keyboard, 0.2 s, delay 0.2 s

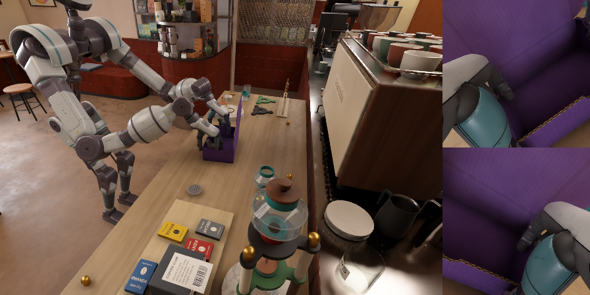R -45 636 909, 1 100 -2, 96 -2 -27, 50, tips 22 10 154, 22 106 155, 8 55 93. L -2 639 1102, -1 99 -13, -94 3 33, 61, tips 21 -2 153, 21 -114 155, 8 -54 93. Base. Camera 693, 1 57 82, 100 -1 0

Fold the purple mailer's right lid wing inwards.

R> a3 r31 s6 i1 l2 x22 thumb 0 5 0 index 1 -7 0 L> x1
